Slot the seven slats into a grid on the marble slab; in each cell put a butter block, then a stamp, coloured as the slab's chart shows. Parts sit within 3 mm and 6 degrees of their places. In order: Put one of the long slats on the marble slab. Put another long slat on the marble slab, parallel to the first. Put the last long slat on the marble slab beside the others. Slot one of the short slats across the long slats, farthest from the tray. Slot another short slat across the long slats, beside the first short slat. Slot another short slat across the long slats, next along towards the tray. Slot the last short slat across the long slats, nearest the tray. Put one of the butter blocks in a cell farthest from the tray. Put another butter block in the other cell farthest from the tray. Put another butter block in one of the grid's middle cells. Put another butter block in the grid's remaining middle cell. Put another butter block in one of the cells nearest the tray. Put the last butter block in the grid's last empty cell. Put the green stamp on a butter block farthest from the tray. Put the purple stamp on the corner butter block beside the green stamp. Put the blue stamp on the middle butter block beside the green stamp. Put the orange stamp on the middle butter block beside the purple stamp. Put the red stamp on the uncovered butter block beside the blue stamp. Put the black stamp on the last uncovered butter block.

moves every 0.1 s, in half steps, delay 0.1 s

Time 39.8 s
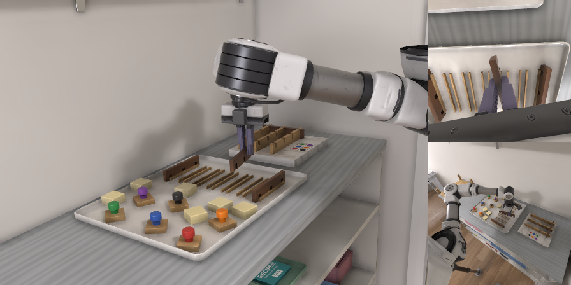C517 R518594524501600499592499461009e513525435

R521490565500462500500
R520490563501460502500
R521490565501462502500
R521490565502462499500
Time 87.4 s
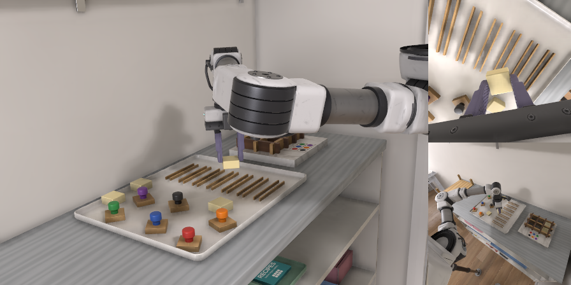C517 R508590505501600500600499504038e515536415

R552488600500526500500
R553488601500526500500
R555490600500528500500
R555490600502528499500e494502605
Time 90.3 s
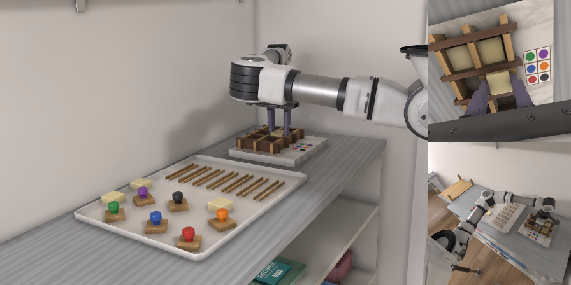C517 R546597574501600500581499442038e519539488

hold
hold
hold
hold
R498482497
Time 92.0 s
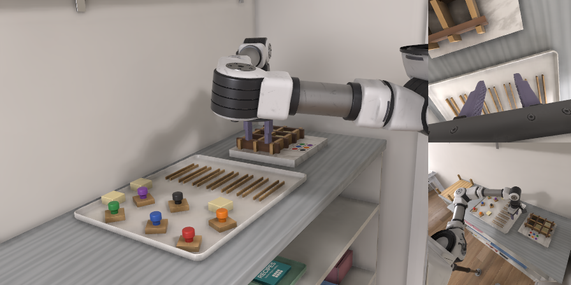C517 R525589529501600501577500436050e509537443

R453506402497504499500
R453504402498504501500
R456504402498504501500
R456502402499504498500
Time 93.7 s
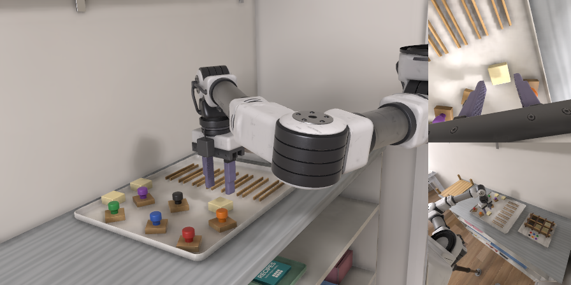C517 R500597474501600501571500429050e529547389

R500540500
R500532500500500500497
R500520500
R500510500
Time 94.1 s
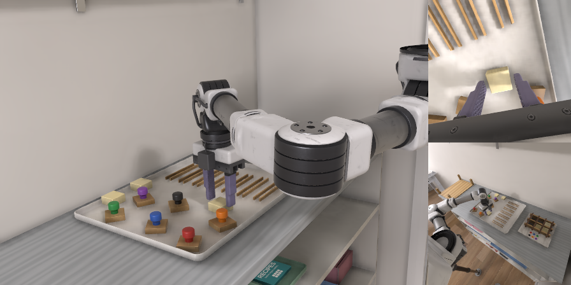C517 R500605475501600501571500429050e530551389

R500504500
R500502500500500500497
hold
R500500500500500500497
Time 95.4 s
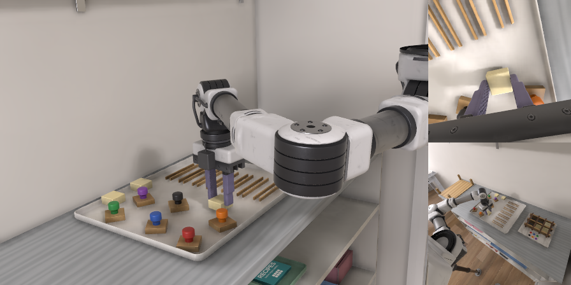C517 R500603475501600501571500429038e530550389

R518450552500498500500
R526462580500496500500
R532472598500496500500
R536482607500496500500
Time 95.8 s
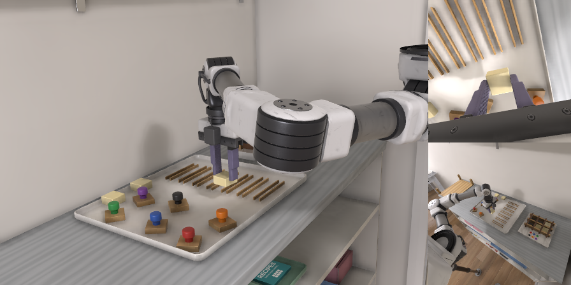C517 R504593487501600501572500431038e524544397

R535488610500496500500
R535492610500494500500e457492606
R535490610
R536488607502496499500
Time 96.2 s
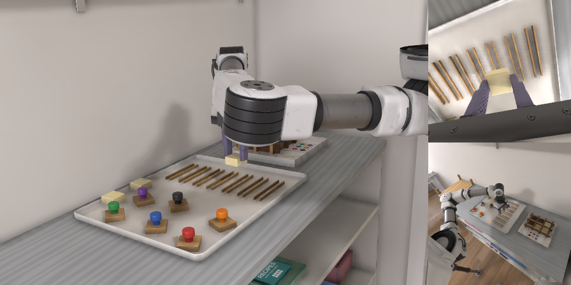C517 R511591510501600499574499433038e514540417

R536488607502496499500
R536488607501494502500
R535488610
R535488610500496500500
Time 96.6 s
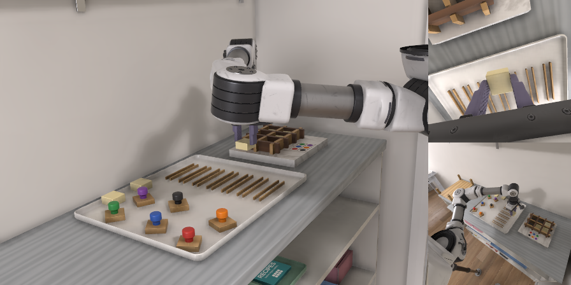C517 R519588532501600499577499436038e509538440

R536488607502496499500
R536488607503496501500
R536490607501496502500
R537496609500496500500
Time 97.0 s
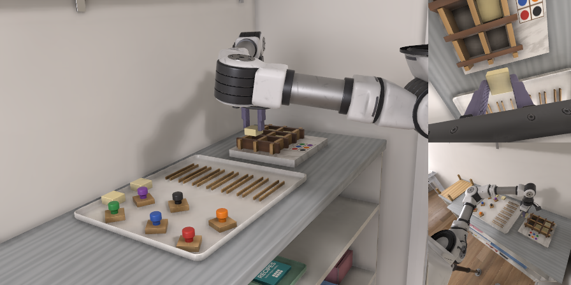C517 R526586555501600499578499438038e511535464

R536502607502494499500
R532512598
R525520583501496502500
R517526558
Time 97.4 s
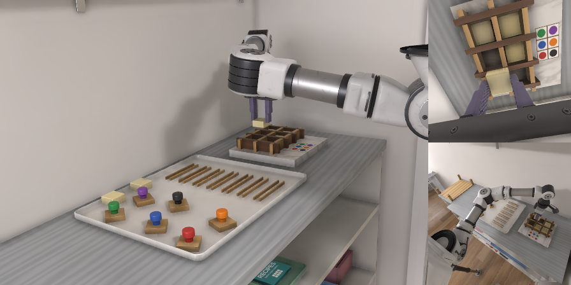C517 R533588577501600499580499441038e518535486

R508528532
R503518512502500499500
hold
hold
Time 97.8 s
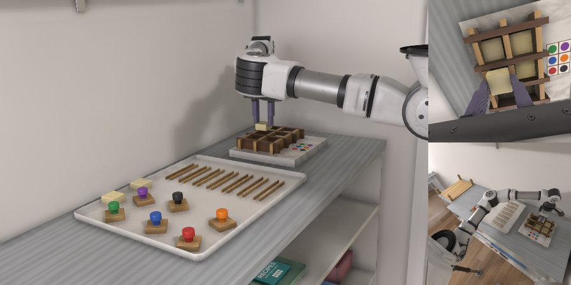C517 R535592583501600499581499441038e522537494

hold
hold
R497500499
hold
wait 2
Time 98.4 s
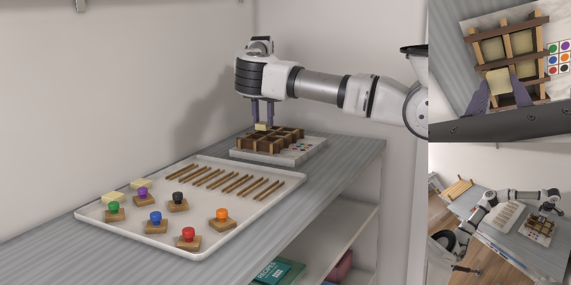C517 R535592583501600499581499441038e522537494

R499508498
R498516497498500501500
R498522497
R500520500
R500516500
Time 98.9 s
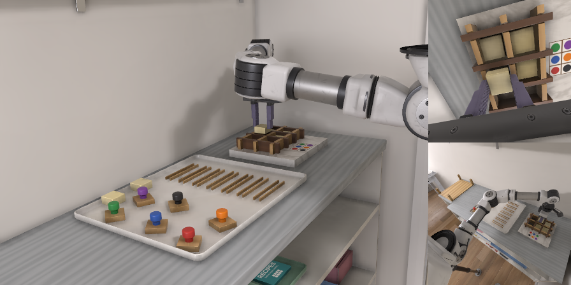C517 R534595582500600499581499441038e522538493

R500512500
hold
R500502500
hold
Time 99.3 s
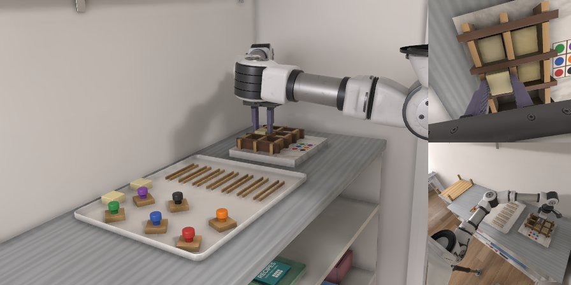C517 R535598582500600499581499441038e522540493

hold
R500500500500500500512
hold
hold
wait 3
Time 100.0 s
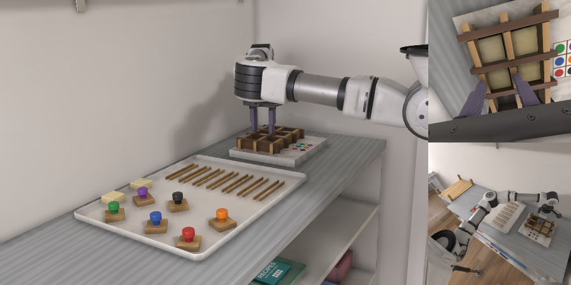C517 R535598582500600499581499441050e522540493

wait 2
R496482498
R489464490
R469458472e486488473
R447466453
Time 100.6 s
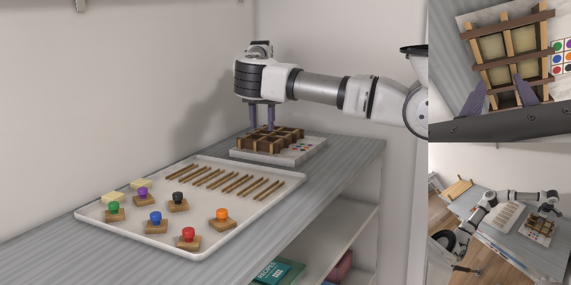C517 R533594581500600499581499441050e521538493

R427478439
R421486433
R418496431
R416500429
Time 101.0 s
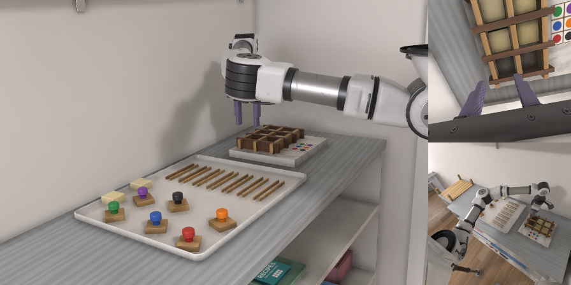C517 R520589570500600499581499441050e516536481

R416504429500498500500
R416504429
R419504430
R419504430
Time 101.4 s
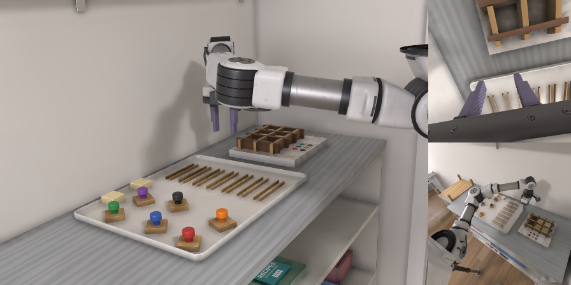C517 R503589555501600499581499442050e511537466

R417504431
R416506429
R416504429
R417504431
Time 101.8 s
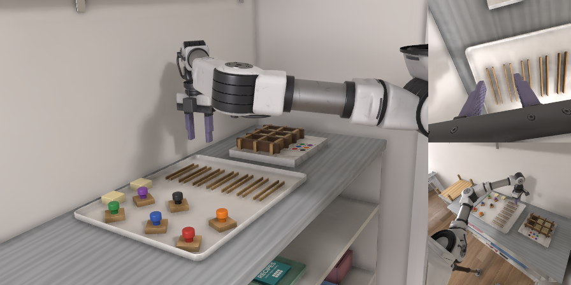C517 R485590541501600499581499442050e509538454

R419504430500498500500
R419504430
R416506429
R419512433
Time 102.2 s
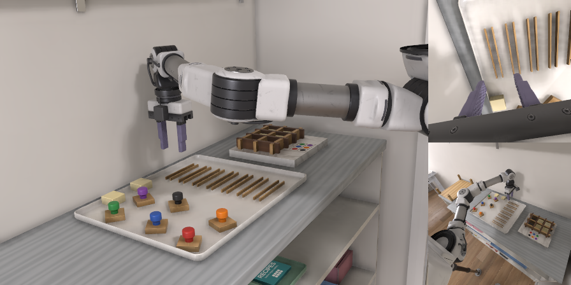C517 R468591526501600500582499443050e509539446

R427520439
R441526450
R460526466
R477524481
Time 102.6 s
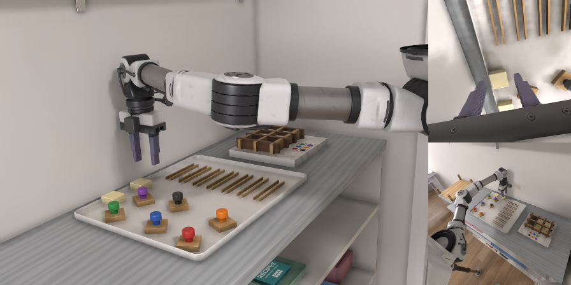C517 R453595513501600499582499443050e509541443

R490516492
hold
hold
hold
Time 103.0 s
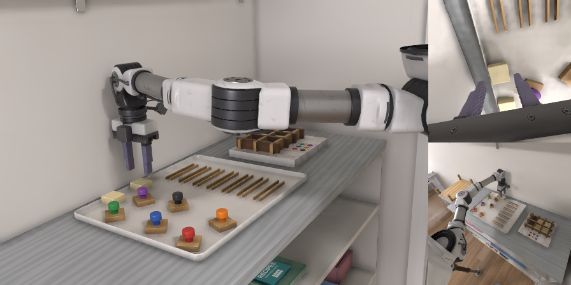C517 R450598510501600499582499443050e509542443

R500518500
R500536500500502500500
R500542500
R499532503500502500497
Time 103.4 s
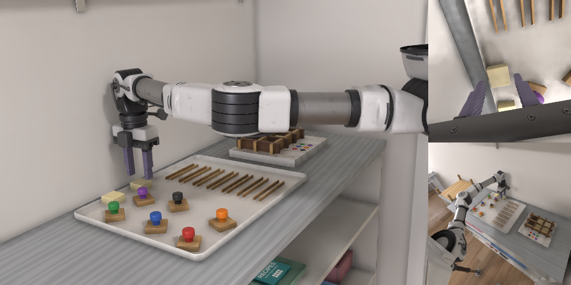C517 R450603510501600499581499442050e509544442

R501520502
R500510500
hold
R500502500500500500497
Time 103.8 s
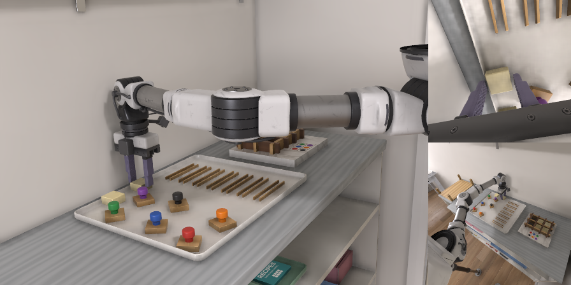C517 R450607510501600499581499442047e509546442

hold
R500500500500500500497
hold
R500500500500500500497
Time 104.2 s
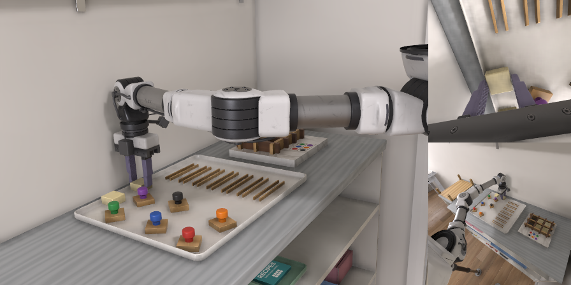C517 R450607510501600499581499442042e509547442

hold
R500500500500500500497
hold
R500496500
R500478500
R504456502
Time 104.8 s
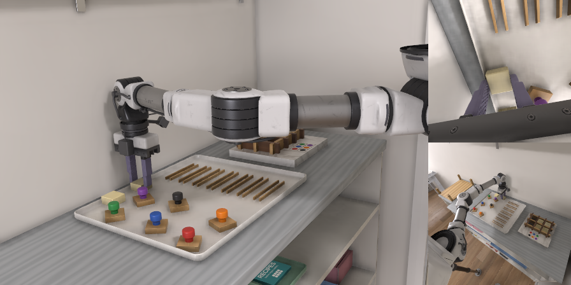C517 R450606510501600499581499442038e509546442

R525446513500500500497
R547448527
R571460543
R589472553e500492500
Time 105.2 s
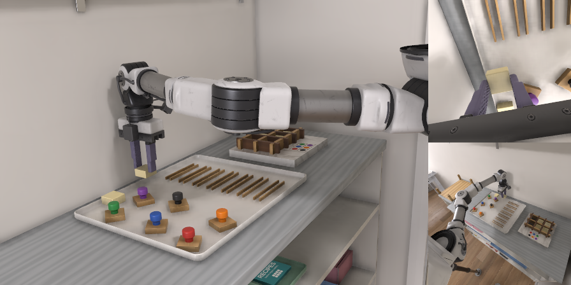C517 R455597513501600499581499442037e509541442

R598482559
R598486559
R598488559
R598488559
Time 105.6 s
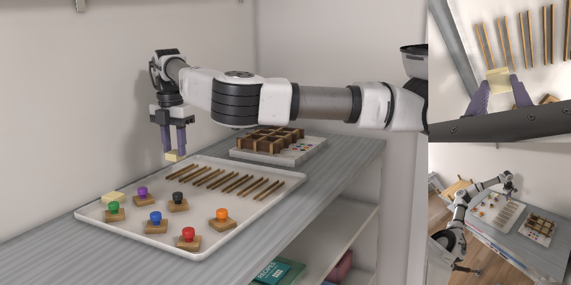C517 R474592525500600499581499442037e509540442

R598488559
R598488559
R598486559
R598486559
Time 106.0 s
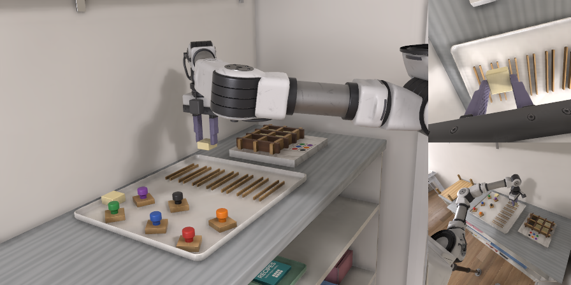C517 R495589537500600499581499442037e509537449

R598488559
R598490559
R599492561
R598498559
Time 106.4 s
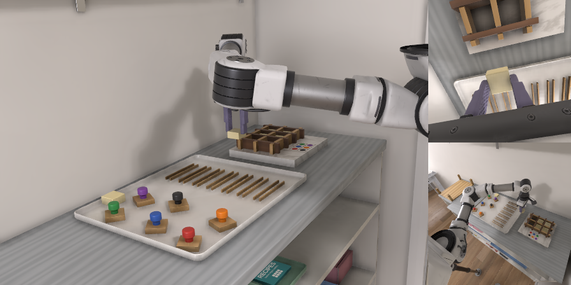C517 R515587550501600499581499442037e510535460

R589512553
R575522545
R550528532
R528526518
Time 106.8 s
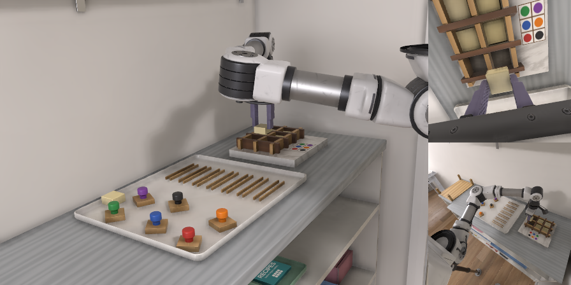C517 R534588561500600499581499442037e514534474

R511516507
hold
R500500500
hold
